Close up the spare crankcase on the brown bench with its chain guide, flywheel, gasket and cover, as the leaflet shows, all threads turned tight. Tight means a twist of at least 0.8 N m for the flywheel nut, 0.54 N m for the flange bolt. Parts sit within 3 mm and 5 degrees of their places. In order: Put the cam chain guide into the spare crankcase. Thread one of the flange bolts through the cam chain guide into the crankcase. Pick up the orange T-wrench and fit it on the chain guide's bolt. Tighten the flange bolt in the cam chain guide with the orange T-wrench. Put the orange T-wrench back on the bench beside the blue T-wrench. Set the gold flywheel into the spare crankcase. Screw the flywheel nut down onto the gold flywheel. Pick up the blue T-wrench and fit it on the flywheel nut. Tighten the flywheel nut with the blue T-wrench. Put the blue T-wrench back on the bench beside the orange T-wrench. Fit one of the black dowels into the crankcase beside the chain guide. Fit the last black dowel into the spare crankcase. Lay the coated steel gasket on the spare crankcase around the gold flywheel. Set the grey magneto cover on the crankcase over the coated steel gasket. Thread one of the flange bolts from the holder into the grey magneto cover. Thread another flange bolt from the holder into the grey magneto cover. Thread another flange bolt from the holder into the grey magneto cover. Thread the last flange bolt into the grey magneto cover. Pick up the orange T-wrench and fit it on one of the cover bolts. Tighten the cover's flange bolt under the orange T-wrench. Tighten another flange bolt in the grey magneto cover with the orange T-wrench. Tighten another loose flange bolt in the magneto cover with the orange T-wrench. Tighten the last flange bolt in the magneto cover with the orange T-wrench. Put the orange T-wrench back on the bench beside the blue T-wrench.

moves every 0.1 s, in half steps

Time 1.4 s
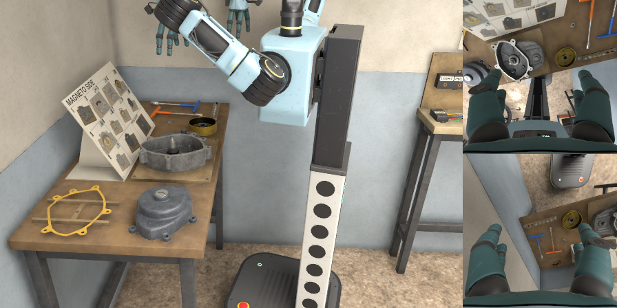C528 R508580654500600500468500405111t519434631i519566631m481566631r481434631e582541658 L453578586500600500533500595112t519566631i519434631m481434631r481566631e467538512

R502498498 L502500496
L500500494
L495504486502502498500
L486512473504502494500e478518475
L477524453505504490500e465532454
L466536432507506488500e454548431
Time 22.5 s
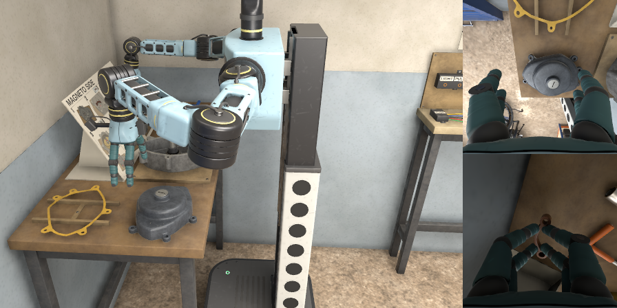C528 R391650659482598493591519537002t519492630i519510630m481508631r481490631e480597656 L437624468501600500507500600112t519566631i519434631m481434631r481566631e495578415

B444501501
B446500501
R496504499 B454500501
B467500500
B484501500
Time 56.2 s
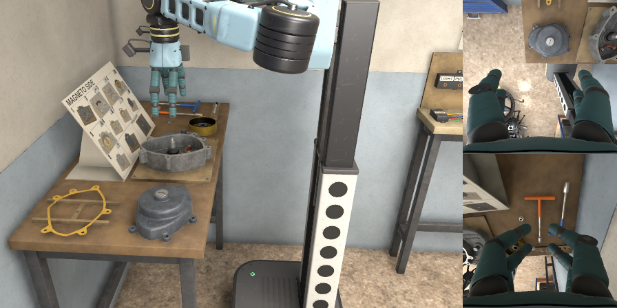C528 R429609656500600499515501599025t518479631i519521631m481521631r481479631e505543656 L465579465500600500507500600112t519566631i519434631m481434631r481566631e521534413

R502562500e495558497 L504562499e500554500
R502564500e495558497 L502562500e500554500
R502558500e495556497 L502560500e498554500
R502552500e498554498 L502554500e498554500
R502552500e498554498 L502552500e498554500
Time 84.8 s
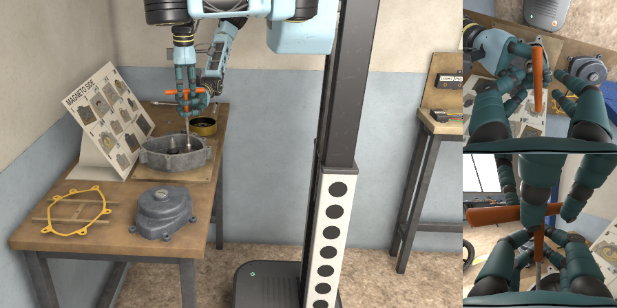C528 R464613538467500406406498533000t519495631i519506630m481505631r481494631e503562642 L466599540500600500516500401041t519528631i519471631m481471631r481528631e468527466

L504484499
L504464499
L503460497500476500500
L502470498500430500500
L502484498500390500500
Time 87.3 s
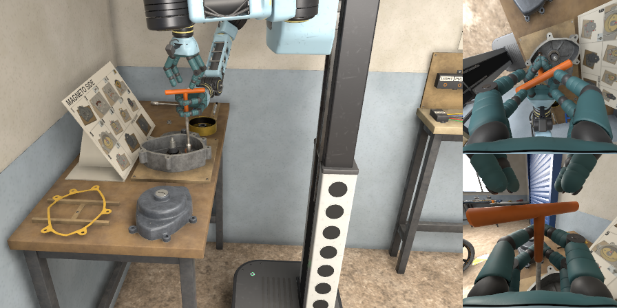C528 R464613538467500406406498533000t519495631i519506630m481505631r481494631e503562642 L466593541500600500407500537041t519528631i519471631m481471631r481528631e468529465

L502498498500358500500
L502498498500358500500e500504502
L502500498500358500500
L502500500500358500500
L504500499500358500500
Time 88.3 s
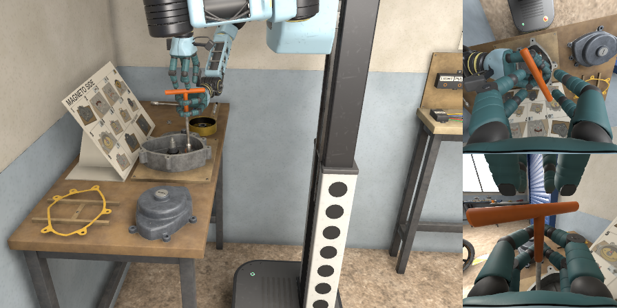C528 R464613538467500406406498533000t519495631i519506630m481505631r481494631e503561642 L466593541500600500474500403041t519528631i519471631m481471631r481528631e468532464

hold
L502508500500502500500
L502518502500504500500
L503524503
L502526502
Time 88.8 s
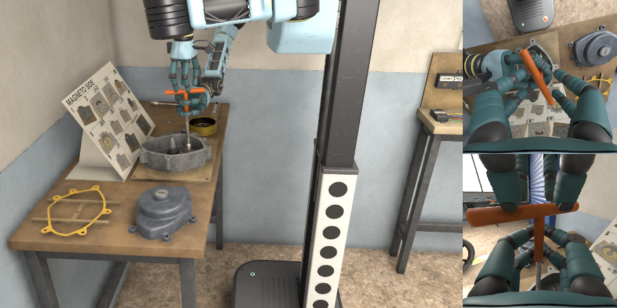C528 R464613538467500406406498533000t519495631i519506630m481505631r481494631e503561642 L466596541500600500473500404041t519528631i519471631m481471631r481528631e468533465

L502522500500502502500
L503518497t500496500i500504500m500504500r500495500
L503510497
Lt500496500i500504500m500504500
L502502500t500496500i500504500m500504500r500495500
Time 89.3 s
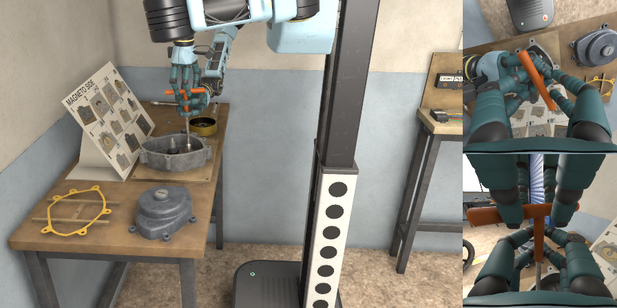C528 R464613538467500406406498533000t519495631i519506630m481505631r481494631e503561642 L466599541500600500472500404034t519524631i519474631m481475631r481524631e469535465

Li500499500m500504500r500495500
Lt500496500m500504500r500495500
Lt500496500m500504500r500495500
Rm500477486 Lm500504500r500498500
Lt500496500m500504500r500501500
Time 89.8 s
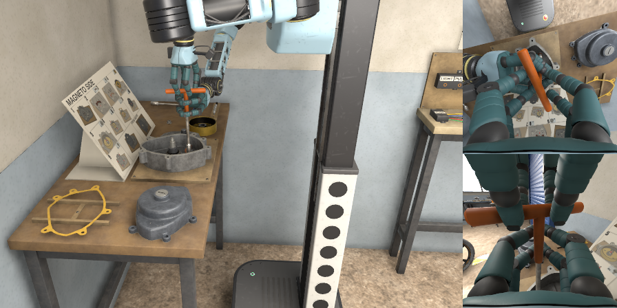C528 R464613538467500406406498533000t519495631i519506630m481505631r481494631e503561642 L466599541500600500472500404030t519519630i519473631m481481631r481519631e469535465

Lm500504500
Lt500496500m500504500
Lt500496500m500504500
Rt500513493i500483490m500481489r500520488 Lm500499500
Rt500506497i500493496m500491495r500510495 Lt500496500
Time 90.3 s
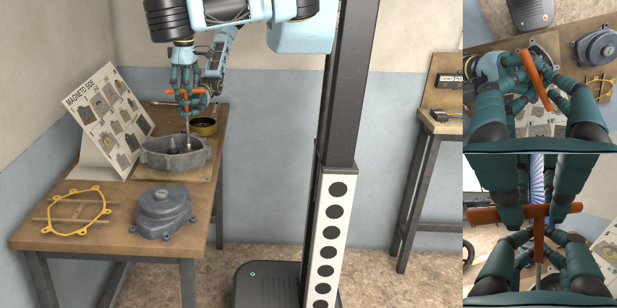C528 R464613538467500406406498533000t519495631i519506630m481505631r481494631e503561642 L466599541500600500472500404024t519513630i519473631m481484631r481521631e469535465

Rt500501499i500499499m500497498r500504498
Ri500499499m500497498r500503498 Lt500496500
Lt500496500
hold
Lt500496500
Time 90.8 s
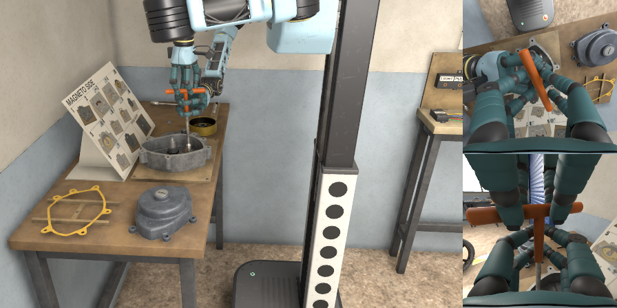C528 R464613538467500406406498533000t519494631i519508630m481506631r481493631e503561642 L466599541500600500472500404019t519508631i519473631m481483631r481521631e469535465

Rm500497498 Lt500496500
Rr500504498 Lt500499500i500504500m500504499r500495499
Lt500495497i500513497m500513496r500486496
Lt500489494i500522493m500521491r500478491
Lt500487492i500524491m500521490r500478490
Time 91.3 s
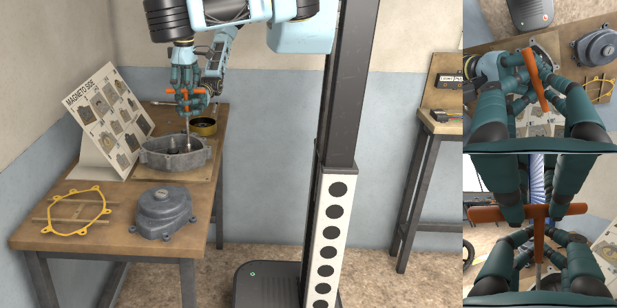C528 R464613538467500406406498533000t519494631i519508630m481506630r481493631e503561642 L466600541500600500472500404010t519504630i519478630m481488629r481515630e469535465

L502498500500508500500i500521492r500481491
L502498500500546500500r500482492
L503498497500590500500t499488494e498486500
L503498497500624500500
L503498497500638500500
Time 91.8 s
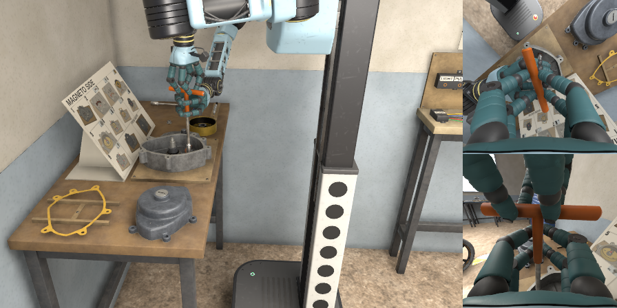C528 R464613538467500406406498533000t519494631i519508630m481506630r481493631e503562642 L466600541500600500428500430009t519504629i519479630m481488629r481514629e468533465

L502498498500642500500
Rr500503498 L503498497500642500500
Rt500505498i500493497m500493497r500507496 L503498497500642500500
Rt500511495i500485492m500484492r500517491 L503498497500642500500
Rt500516492i500478488m500477487r500523487 L502498498500644500500e498484502
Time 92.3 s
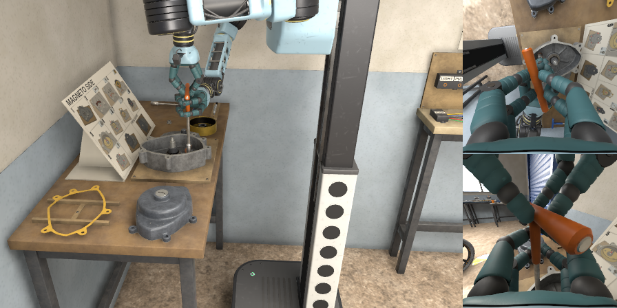C528 R464613537466500406406498534000t519495630i519506629m481505630r481494630e503562642 L466600541500600500404500527009t518504629i519479630m481489629r481513629e468531465

Rr500523487 L502498498500644500500
Rr500523487 L504498499500644500500
L503498497500642500500
L503498497500642500500
Rm500478488r500524487 L503500497500642500500
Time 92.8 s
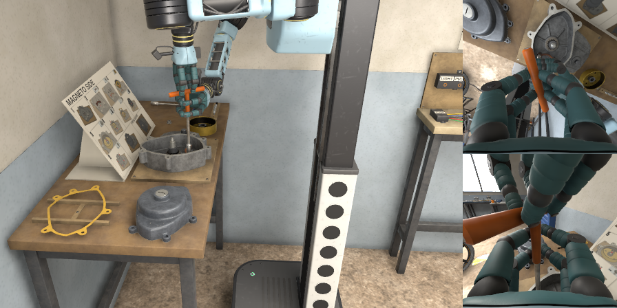C528 R464613537466500406406498534000t519495631i519505629m481504630r481494630e503562641 L466599541501600500475500597009t518505630i519479630m481489629r481514630e468529466

Rt500516492i500479489 L503500497500644500500
L503500497500644500500
L503498497500644500500
Rm500478487 L503498497500642500500e498484502
Ri500480488 L503500497500642500500
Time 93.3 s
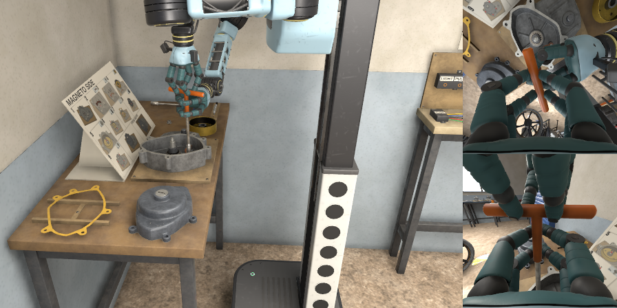C528 R464613537466500406406498534000t519495631i519505630m481504630r481494631e503562642 L466600541501600500564500577009t519505630i519479630m481489629r481514630e468527466

L503500497500642502500
L503498497500642502500
L502498498500642500500
L502498498500644500500
L502500498500644500500
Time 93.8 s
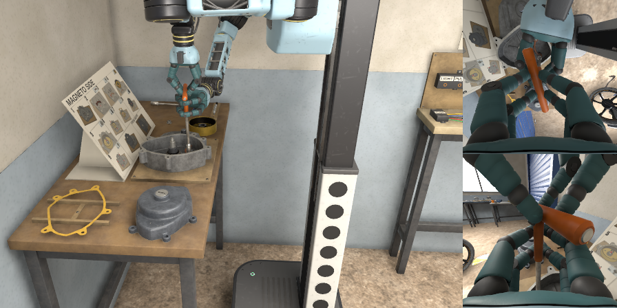C528 R464613538466500406406498534000t519495631i519505630m481504630r481494631e503562642 L466600541500600500596500473009t519505630i519479630m481489629r481514630e468526467

L502500500500644500500
L504500499500642500500
L504498499500642500500
Rr500524486 L502498500500634500500
L502498498500596500500
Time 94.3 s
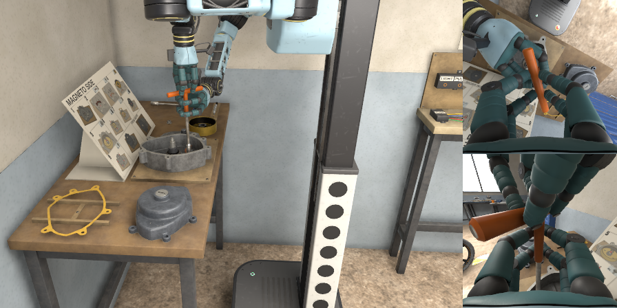C528 R464613538466500406406498534000t519495631i519505630m481504630r481494631e503561642 L466600541500600500527500404009t519505630i519479630m481489629r481514630e468525467

L502498500500552500500t500490495i500514495m500514493r500487494
Lt500497498i500505498m500505498r500495498
Lt500501500i500499500m500499500r500501500
Lt500503500i500497500m500497500r500503500
Lt500505500i500495500m500496500r500505500
